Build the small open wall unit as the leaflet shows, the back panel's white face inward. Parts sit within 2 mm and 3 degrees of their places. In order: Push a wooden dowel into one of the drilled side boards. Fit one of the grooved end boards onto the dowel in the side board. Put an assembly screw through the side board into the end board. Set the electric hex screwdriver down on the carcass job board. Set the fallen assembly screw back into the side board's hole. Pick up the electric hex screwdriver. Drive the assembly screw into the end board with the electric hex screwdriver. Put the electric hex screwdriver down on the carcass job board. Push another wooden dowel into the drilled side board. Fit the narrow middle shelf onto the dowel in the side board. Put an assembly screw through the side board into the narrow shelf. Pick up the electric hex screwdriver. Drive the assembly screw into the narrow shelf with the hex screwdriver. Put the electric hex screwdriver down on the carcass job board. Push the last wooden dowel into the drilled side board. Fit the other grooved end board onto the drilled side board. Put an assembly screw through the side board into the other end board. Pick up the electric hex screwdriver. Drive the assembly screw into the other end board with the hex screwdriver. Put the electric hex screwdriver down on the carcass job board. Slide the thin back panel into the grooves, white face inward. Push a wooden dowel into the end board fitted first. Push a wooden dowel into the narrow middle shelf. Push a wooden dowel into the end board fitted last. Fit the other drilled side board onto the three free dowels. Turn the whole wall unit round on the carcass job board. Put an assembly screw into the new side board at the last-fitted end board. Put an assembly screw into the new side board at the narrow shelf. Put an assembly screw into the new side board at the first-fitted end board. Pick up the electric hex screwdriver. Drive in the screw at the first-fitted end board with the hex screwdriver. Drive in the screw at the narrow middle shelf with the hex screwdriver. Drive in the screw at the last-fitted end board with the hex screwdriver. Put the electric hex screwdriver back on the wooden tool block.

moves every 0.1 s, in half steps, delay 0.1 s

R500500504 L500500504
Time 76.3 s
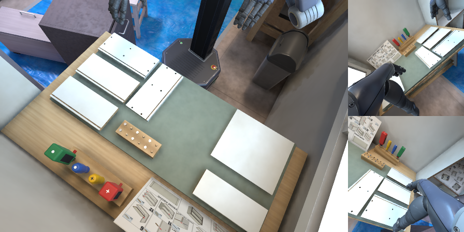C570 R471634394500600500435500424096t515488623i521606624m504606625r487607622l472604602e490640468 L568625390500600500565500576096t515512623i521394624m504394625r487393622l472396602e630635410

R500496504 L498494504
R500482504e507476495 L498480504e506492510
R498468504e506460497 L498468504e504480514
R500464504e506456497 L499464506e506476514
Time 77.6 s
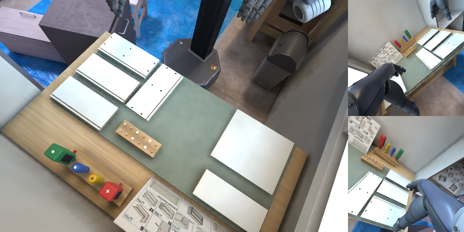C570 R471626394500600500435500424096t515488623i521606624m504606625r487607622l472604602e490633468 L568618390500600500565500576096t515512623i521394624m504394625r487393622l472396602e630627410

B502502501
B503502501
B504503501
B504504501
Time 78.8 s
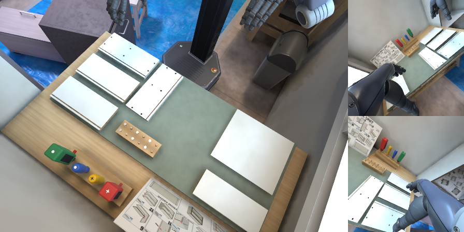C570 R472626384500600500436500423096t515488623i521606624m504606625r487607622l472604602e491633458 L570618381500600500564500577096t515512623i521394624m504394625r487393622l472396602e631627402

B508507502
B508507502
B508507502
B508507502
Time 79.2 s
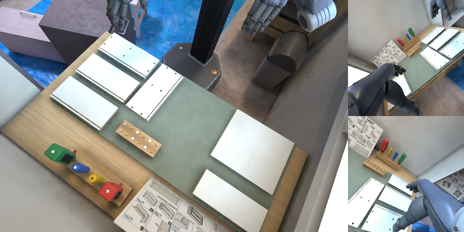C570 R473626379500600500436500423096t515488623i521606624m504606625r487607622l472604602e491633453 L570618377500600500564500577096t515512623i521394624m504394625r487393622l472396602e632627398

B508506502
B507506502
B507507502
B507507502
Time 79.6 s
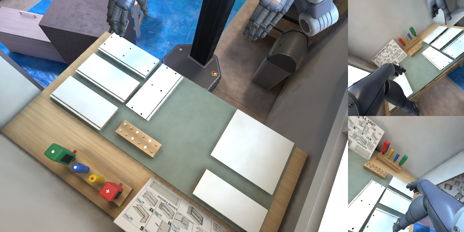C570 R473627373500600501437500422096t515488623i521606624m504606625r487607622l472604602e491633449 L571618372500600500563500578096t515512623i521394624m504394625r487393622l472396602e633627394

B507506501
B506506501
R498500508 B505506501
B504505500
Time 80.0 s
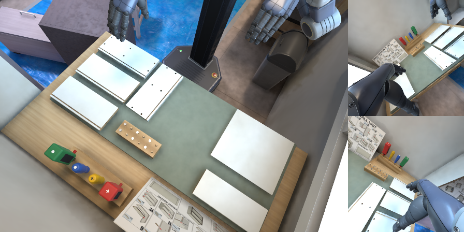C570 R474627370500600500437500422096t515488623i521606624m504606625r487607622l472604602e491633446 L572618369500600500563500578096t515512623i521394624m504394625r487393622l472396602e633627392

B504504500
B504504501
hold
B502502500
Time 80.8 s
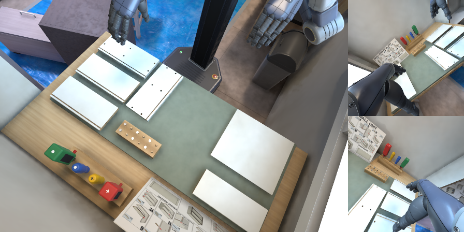C570 R475626367500600500437500422096t515488623i521606624m504606625r487607622l472604602e492634443 L573618366500600500563500578096t515512623i521394624m504394625r487393622l472396602e634626388

hold
hold
hold
hold
hold
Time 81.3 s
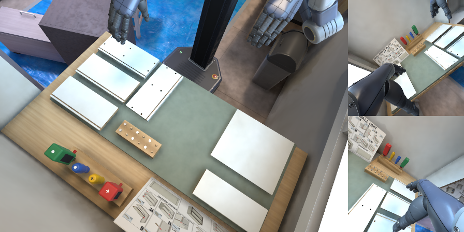C570 R475626367500600500437500422096t515488623i521606624m504606625r487607622l472604602e492634443 L573618366500600500563500578096t515512623i521394624m504394625r487393622l472396602e634627389

hold
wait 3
R501502507 L499500506
hold
R500500504
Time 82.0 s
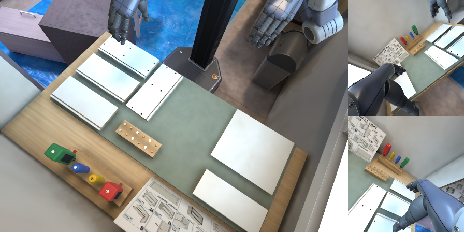C570 R475627368500600500437500422096t515488623i521606624m504606625r487607622l472604602e492634443 L573619366500600500563500578096t515512623i521394624m504394625r487393622l472396602e634627389

hold
hold
hold
B503502501
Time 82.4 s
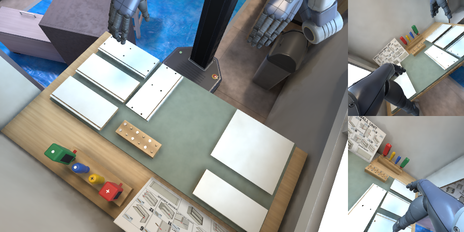C570 R475626367500600500437500422096t515488623i521606624m504606625r487607622l472604602e492634443 L573619366500600500563500578096t515512623i521394624m504394625r487393622l472396602e634627389

B510509503
B520518505
B530526508
R496508495 B538533513
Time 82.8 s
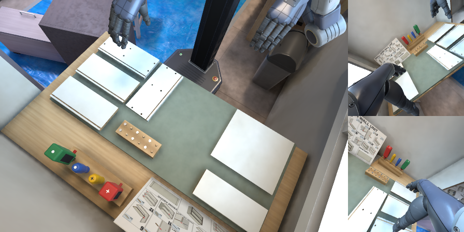C570 R477625357499600500438500422096t515488623i521606624m504606625r487607622l472604602e492634432 L576618357499600500562501579096t515512623i521394624m504394625r487393622l472396602e634627379

B543540517
B544542515
B544541509
B545535509
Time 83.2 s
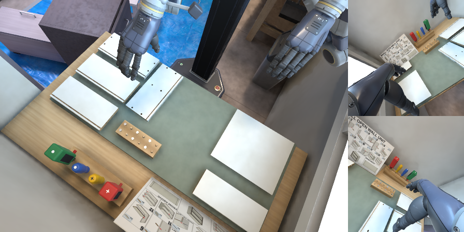C570 R483627327500600500442500419096t515488623i521606624m504606625r487607622l472604602e496633402 L581618332500600500558500581096t515512623i521394624m504394625r487393622l472396602e640626354

B542530509
B534527509
B524521508
B515513505
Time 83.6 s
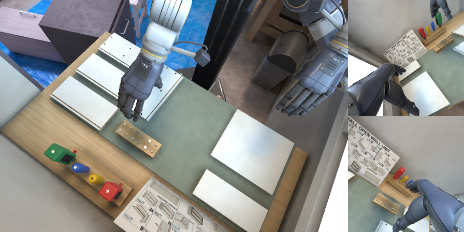C570 R491626303499600500444500417096t515488623i521606624m504606625r487607622l472604602e500633380 L589619310499600501556500583096t515512623i521394624m504394625r487393622l472396602e646628338

hold
L485498503499500497500
hold
hold
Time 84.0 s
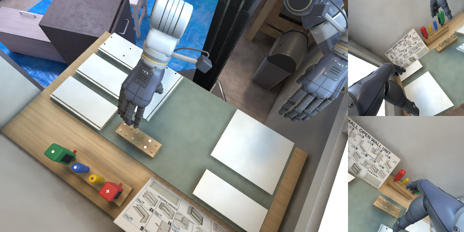C570 R488626302500600500444500417096t515488623i521606624m504606625r487607622l472604602e500633377 L586618310501600500556500583096t515512623i521394624m504394625r487393622l472396602e646628337

hold
hold
hold
hold
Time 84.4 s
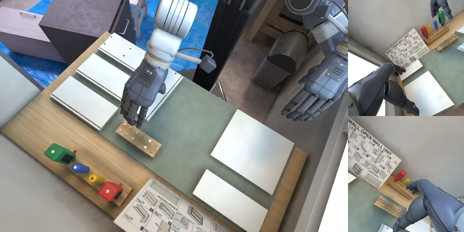C570 R489627301500600501444500417096t515488623i521606624m504606625r487607622l472604602e500633377 L587619309500600500555500583096t515512623i521394624m504394625r487393622l472396602e646628337

L498498508
hold
hold
Rt500497499i500504498m500502499
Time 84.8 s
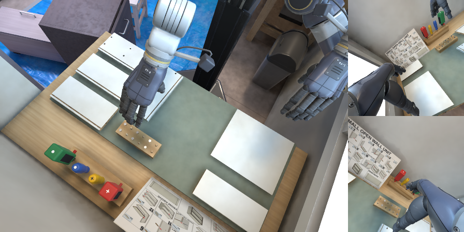C570 R489626302500600500444500417096t515488623i521606624m504606625r487607622l472604602e500633377 L587618309500600500556500583096t515512623i521394624m504394625r487393622l472396602e646628337

Rt499489495i500513494m500508496r500505498l500502499
Rt500482489i500520487m500517489r500513492l499507495
Rt501480486i500520485m500519486r500516489l499514489
Rt501487489i500514488m500512490r500515489l498515486 L498500504
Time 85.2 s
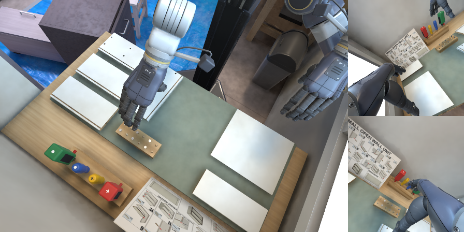C570 R489626302500600500444500417096t515473615i521621616m504619618r487616617l472608600e500633377 L587618309500600500556500583096t515512623i521394624m504394625r487393622l472396602e646628337

Rt500493494i500506494m500508493r500509493l499511489
Rt497498497r500508493
Ri500500499l499504496
Rt501500499l499504496
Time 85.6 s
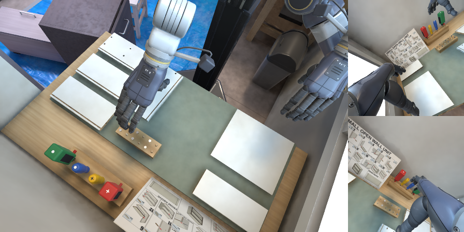C570 R489626302500600500444500417096t513464607i521630607m504630608r487630605l471620589e500633377 L587618309500600500556500583096t515512623i521394624m504394625r487393622l472396602e646628337

R497502505l499504495
R492502503l499503496
R486504501498498499500e490494497
R478506502496496498500e478496502
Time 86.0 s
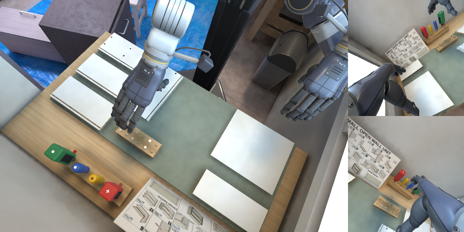C570 R488627302500600500445500417096t515464606i521630607m504630608r487631604l469624584e498633378 L588619309500600500556500583096t515512623i521394624m504394625r487393622l472396602e646628337

R470510502497496496500e473496504
R465512502497496496500e467496507
R460516504497494494500e458498512
R454520505497494494500e450500517
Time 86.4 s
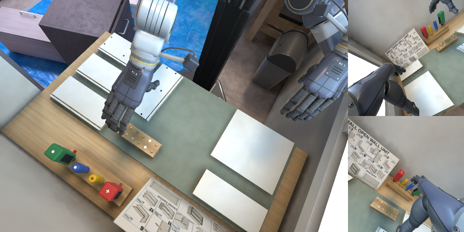C570 R481629301503600498448500415096t515464606i521630607m504630608r487631604l469625583e488634381 L587618309500600500556500583096t515512623i521394624m504394625r487393622l472396602e646628337

R450524510497494492500e448500522
R447528515497494489500e444500529
R444532520496494486500e440500536
R445536527498496483500e439502543
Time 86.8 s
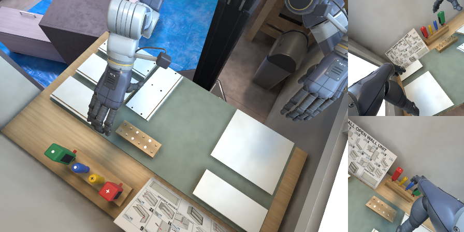C570 R469635303511599496452502412096t515464606i521630607m504630608r487631604l469625583e474635389 L587618309500600500556500583096t515512623i521394624m504394625r487393622l472396602e646628337

R444540534499496481500e440502550
R445544541498498478500e442502558
R447546549498500474500e445502566
R450546557497502471500e449502571
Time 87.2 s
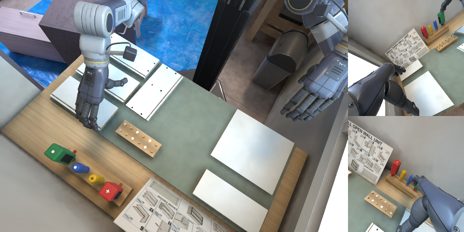C570 R459643310524597496454508411096t515464606i521630607m504630608r487631604l469625583e463636399 L587618309500600500556500583096t515512623i521394624m504394625r487393622l472396602e646628337

R452546561496504469500e456504574
R457542565495506466500e463502578
R460538567495508463500e471502582
R464536569493512462500e478502581
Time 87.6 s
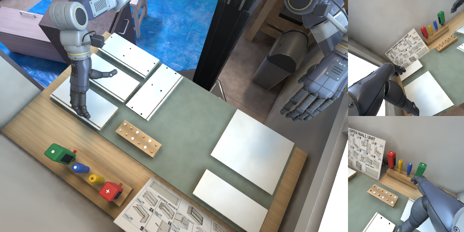C570 R449653325550586491454518413096t515464606i521630607m504630608r487631604l469625583e451638423 L587618309500600500556500583096t515512623i521394624m504394625r487393622l472396602e646628337

R468532569492516460500e485504580
R471524568491518461500e492502579
R472520567490518463500e498502576
R474516563488520462500e503502572
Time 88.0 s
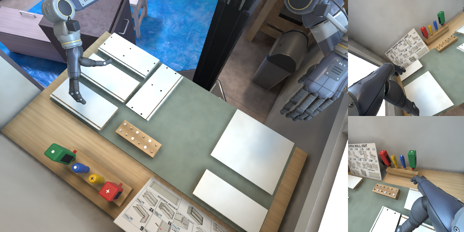C570 R443658339571567478449527418096t515464606i521630607m504630608r487631604l469625583e449639442 L587618309500600500556500583096t515512623i521394624m504394625r487393622l472396602e646628337

R475514559490520463500e508502567
R476510555490520468500e511502560
R477506549489520469500e514502555
R477504544490520472500e515502549
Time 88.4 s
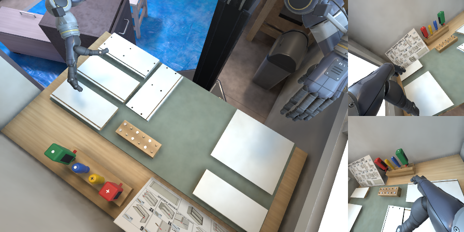C570 R438659349580547463445534423096t515464606i521630607m504630608r487631604l469625583e450640454 L587618309500600500556500583096t515512623i521394624m504394625r487393622l472396602e646628337

R479504539492518477500e514502541
R482504534491514482500e514502534
R486504527492512485500e511500526
R487504520495510488500e510500519
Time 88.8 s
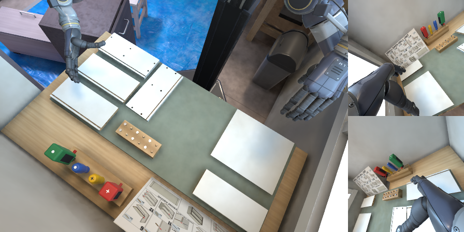C570 R434659356581529449441538429096t515464606i521630607m504630608r487631604l469625583e454640465 L587618309500600500556500583096t515512623i521394624m504394625r487393622l472396602e646628337

R493502514497506492500e505500512
R496502507
hold
hold
hold
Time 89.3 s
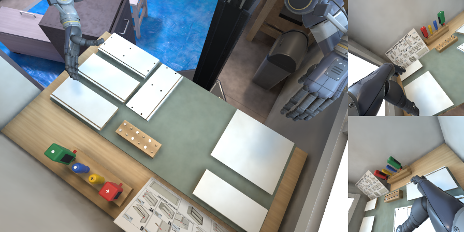C570 R433659358580526446441540430096t515464606i521630607m504630608r487631604l469625583e455640466 L587618309500600500556500583096t515512623i521394624m504394625r487393622l472396602e646628337

hold
R496504503
R495504504
R497504505
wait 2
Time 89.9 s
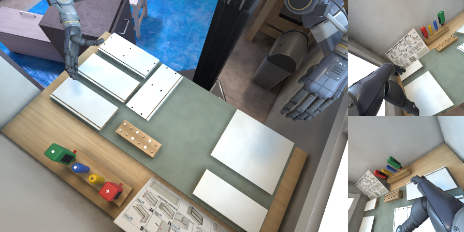C570 R433659358580526446441540430096t515464606i521630607m504630608r487631604l469625583e455641466 L587618309500600500556500583096t515512623i521394624m504394625r487393622l472396602e646628337

hold
Lm500502500
Li498500500m500519499r500511501l500502501
Li496500500m500544485r500542494l502524507
Li495500500m501554462r502563467l506554496
Lm502539457r503549448l507560468
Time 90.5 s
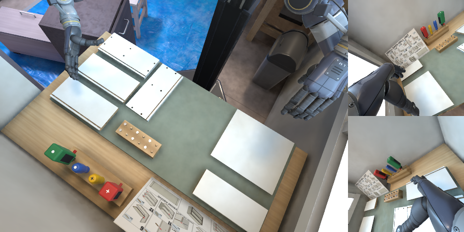C570 R433659358580526446441540430096t515464606i521630607m504630608r487631604l469625583e455641466 L587618309500600500556500583085t515512623i518395624m504429616r487425619l473412608e646628337

Li498500500m502516470l505537455
Lm501504488l501510466
Lm500501494l500500486
Lm500500496r500500498l500498495
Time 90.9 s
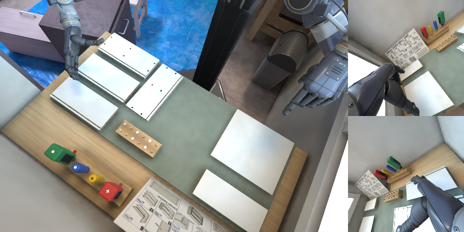C570 R433659358580526446441540430096t515464606i521630607m504630608r487631604l469625583e455641466 L587618309500600500556500583072t515512623i515395624m506456578r490460571l479462564e646628337

L499508506503498499500m500500497r500499496l500499497e513512523
L503524511507496499500e523512537
L509546516517494498500r500500498e536514555
L514568521524490497500e545514573
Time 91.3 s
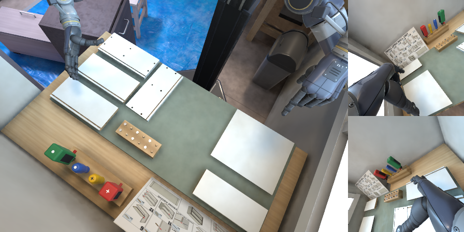C570 R433659358580526446441540430096t515464606i521630607m504630608r487631604l469625583e455640466 L588621310500600503554497584072t515512623i515394624m506456575r490459567l478461560e648628340

L516584526530486498500e535528579
L515592535534486500500e510554575
L511594540535488503500e496562577
L504596543534490504500e502548582
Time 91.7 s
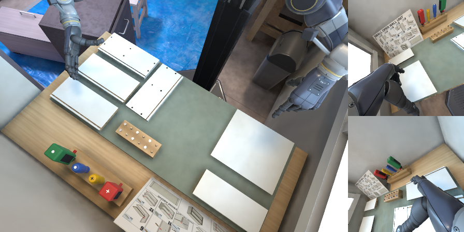C570 R433659358580526446441540430096t515464606i521630607m504630608r487631604l469625583e455640466 L592641318500596529546474585072t515512623i515394624m506456575r490460567l478461560e653637357

L496594550533490506500e501536584
L486588556534492509500e499528579
L474582558532494512500e494526571
L459576560531496514500e495518561
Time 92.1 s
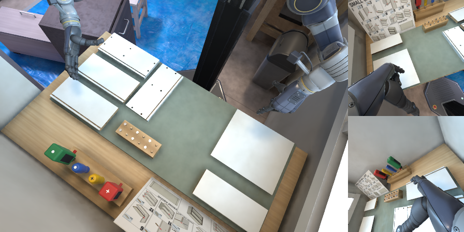C570 R433659358580526446441540430096t515464606i521630607m504630608r487631604l469625583e455640466 L590661329491584553543455579072t515512623i515394624m506456575r490460567l478461560e652645373

L445566561527500517500e487522550
L433556559524500519500e473532542
L418544552520502522500e465536531
L409530545515504524500
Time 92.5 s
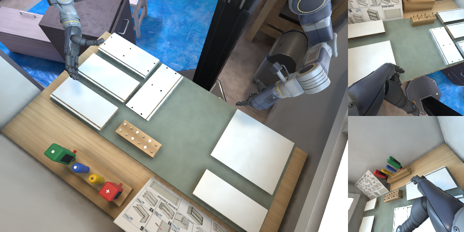C570 R433659358580526446441540430096t515464606i521630607m504630608r487631604l469625583e455640466 L576675343479569569549446569072t515512623i515394624m506456575r490460567l478461560e646651382

L403516537509504525500
L400504531507504526500
L397494527504506527500
L395486524501506528500
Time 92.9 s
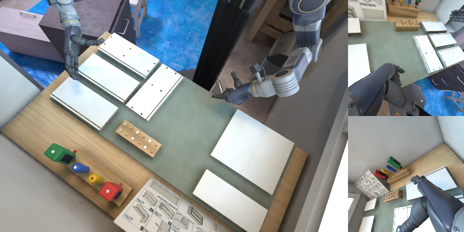C570 R433659358580526446441540430096t515464606i521630607m504630608r487631604l469625583e455640466 L557677350471560574560451563072t515512623i515394624m506456575r490460567l478461560e638657382

L396476522499506527500
L399470519498506526500
L401462516495506527500
L402454510491506525500
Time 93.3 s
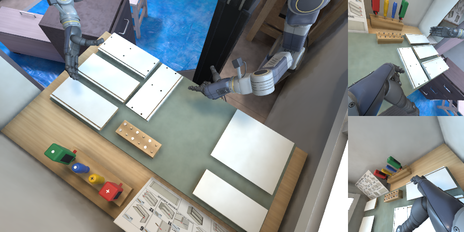C570 R433659358580526446441540430096t515464606i521630607m504630608r487631604l469625583e455640466 L531670354462552576574467559072t515512623i515394624m506456575r490460567l478461560e618667381

L418456506491504522500
L438462506492504516500e356506562
L451466499491502513500e370492549
L454464494489502512500e403486521
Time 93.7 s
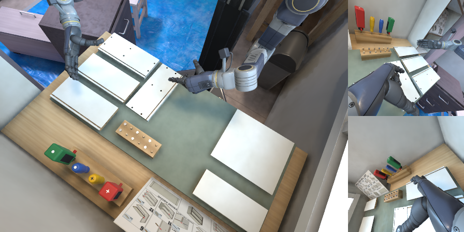C570 R433659358580526446441540430096t515464606i521630607m504630608r487631604l469625583e455640466 L514661355457551574580483558072t515512623i515394624m506456575r490460567l478461560e587669392

L448452491484504514500e407480505
L440434482477504517500e399472494
L441426471471502516500e402466480
L450426462466500514500e415464469
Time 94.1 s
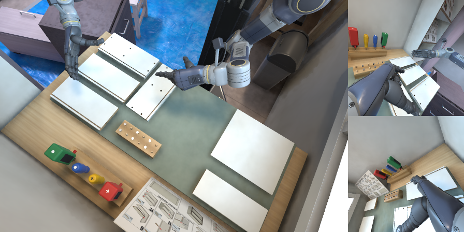C570 R433659358580526446441540430096t515464606i521630607m504630608r487631604l469625583e455640466 L502649350453556568583501556072t515512623i515394624m506456575r490460567l478461560e565663391

L462430455463498510500e427466462
L473436452462496507500e441466458
L483442450464496504500
L488448451463496501500
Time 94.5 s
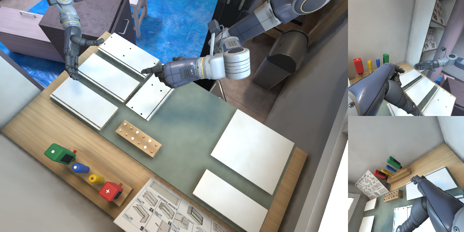C570 R433659358580526446441540430096t515464606i521630607m504630608r487631604l469625583e455640466 L495634339448570549581522554072t515512623i515394624m506456575r490460567l478461560e551655382

L495458450462494498500
L502466449464492495500
L508474450464492490500
L510480451465492489500
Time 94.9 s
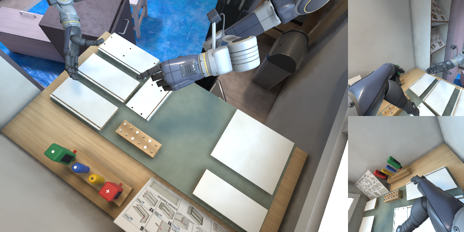C570 R433659358580526446441540430096t515464606i521630607m504630608r487631604l469625583e455640466 L495625325450582526580533550072t515512623i515394624m506456575r490460567l478461560e546650373

L515492454468492488500
L522508458472494485500
L531536462481494481500
L541562470488492476500
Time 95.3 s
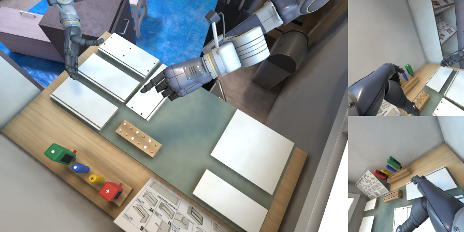C570 R433659358580526446441540430096t515464606i521630607m504630608r487631604l469625583e455640466 L500625314459591503581535546072t515512623i515394624m506456575r490460567l478461560e548650368

L547578475492492473500e535528498
L549586476494494472500e538528502
L548586478496494473500
L545582479498494474500
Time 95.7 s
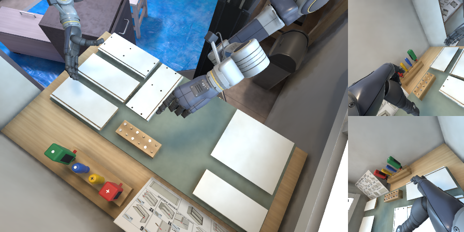C570 R433659358580526446441540430096t515464606i521630607m504630608r487631604l469625583e455640466 L511643307479598497585520549072t515512623i515394624m506456575r490460567l478461560e556657369

L535564485498494478500
L523542490499496486500
L511522497
L504508502499500497500
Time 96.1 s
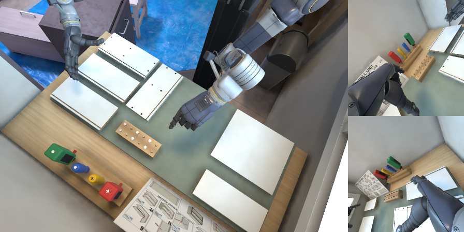C570 R433659358580526446441540430096t515464606i521630607m504630608r487631604l469625583e455640466 L519655303492600496585509552072t515512623i515394624m506456575r490460567l478461560e561660370

hold
L498500504
hold
L498500504
L497500505
L496500507
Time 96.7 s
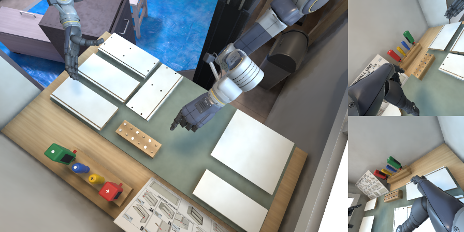C570 R433659358580526446441540430096t515464606i521630607m504630608r487631604l469625583e455640466 L519656303493600495585509552072t515512623i515394624m506456575r490460567l478461560e561660370

hold
hold
R496506500502498505500t500502502i500497502m500498502r500497503l501499502 Lt500498501i500502501
R491510495503496511500t500504505i500495505m500495505r500495505l501497504 Lt500490502i500510502
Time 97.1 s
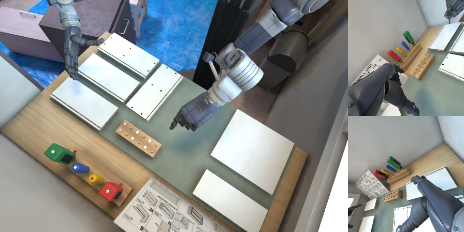C570 R433659358580526446441540430096t515464606i521630607m504630608r487631604l469625583e455640466 L519656304493600495585509552072t515512623i515394624m506456575r490460567l478461560e561660370

R489518490506496519500r500495504l501497504 Lt500488501i500512501
R487524486509494525500t500504504i500496504m500495505r500494504l501496504 Lt500487501i500511500
R484526483511492531500t500503502i500496503m500496503r500496503l501496504 Li500506498
R483528480512492533500t500503502 Li500509488
